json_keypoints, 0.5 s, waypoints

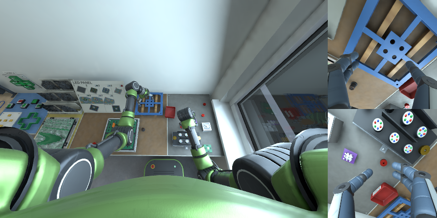R 430 -169 955, -3 4 -100, -62 78 5, 43, tips 0 -30 145, 12 29 147, -12 30 147. L 640 159 945, -1 1 -100, 48 -88 -1, 106, tips 0 62 146, 12 -61 147, -12 -61 146. Base. Head 0 60. Camera 101 0 1756, 50 0 -87, 0 -100 0
{"right": {"points": [433.2, -174.6, 1075.0, 449.8, -193.8, 953.6, 410.6, -144.8, 956.7], "thumb": [0.0, -30.5, 145.1], "index": [11.5, 29.3, 146.8], "middle": [-11.5, 29.7, 146.6]}, "left": {"points": [641.5, 158.0, 1064.6, 670.2, 103.9, 943.7, 609.6, 214.4, 945.6], "thumb": [0.0, 62.4, 145.7], "index": [11.5, -60.6, 146.5], "middle": [-11.5, -60.8, 146.4]}, "base": [0.0, 0.0, 0.000], "head": [0.000, 1.049]}

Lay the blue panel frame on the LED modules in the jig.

{"right": {"points": [433.2, -174.7, 1075.0, 449.7, -193.8, 953.5, 410.5, -144.8, 956.7], "thumb": [0.0, -29.8, 145.1], "index": [11.5, 30.1, 146.8], "middle": [-11.5, 30.1, 146.9]}, "left": {"points": [666.0, 137.9, 1037.9, 691.2, 80.7, 917.7, 639.5, 195.4, 918.1], "thumb": [0.0, 62.2, 145.0], "index": [11.5, -61.1, 147.1], "middle": [-11.5, -61.5, 147.0]}, "head": [-0.001, 1.049]}
